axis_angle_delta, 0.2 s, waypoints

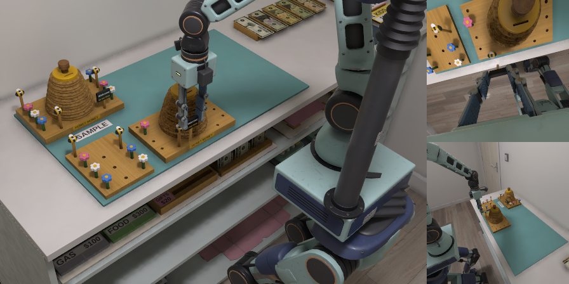R 350 207 156, 1 1 -100, 0 -100 -1, 43. Base. Camera -430 916 1021, 52 -53 -67, -68 -73 5

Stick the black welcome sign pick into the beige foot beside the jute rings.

position: -0.5 -5.0 0.0; rotation: -0.65 0.18 -0.74 1.1; gripper: 3.2
base: 0.0 0.0 0.0
